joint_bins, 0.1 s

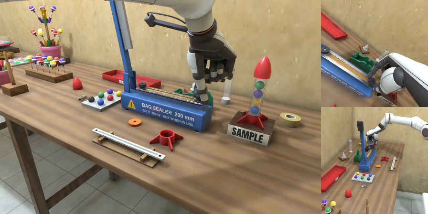R joints 43 28 68 9 68 -68, 642 -406 105, 0 -1 -100, 100 -5 0, 0, tips 1 49 177, 40 79 178, 9 63 100, -14 57 90, -30 58 80. Torso joints 262. Base. Camera 59 -600 344, 79 45 -42, 49 -87 0

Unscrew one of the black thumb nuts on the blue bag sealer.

128 128 128 128 128 128 22 133 125 128 123 131 128 128 128 128 128 128 128 128 128 128 128 128 128 128
